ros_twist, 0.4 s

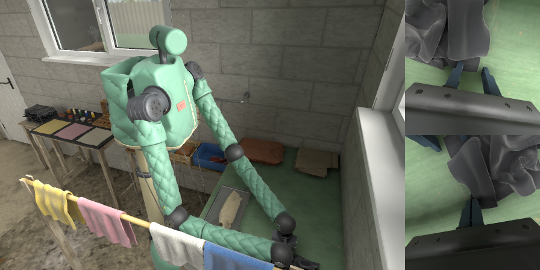R 756 -393 826, 4 19 -98, 99 -14 1, 2. L 759 -267 814, 5 0 -100, -100 6 -5, 40. Base. Camera 729 -1071 1974, -35 77 -53, 92 38 -6

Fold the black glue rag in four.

right_twist: {linear: {x: 0.000, y: 0.000, z: 0.000}, angular: {x: 0.00, y: 0.00, z: 0.00}}
right_gripper: {position: 0.003}
left_twist: {linear: {x: 0.000, y: 0.000, z: 0.000}, angular: {x: 0.00, y: 0.01, z: 0.00}}
left_gripper: {position: 0.036}
cmd_vel: {linear: {x: 0.000, y: 0.000}, angular: {z: 0.000}}
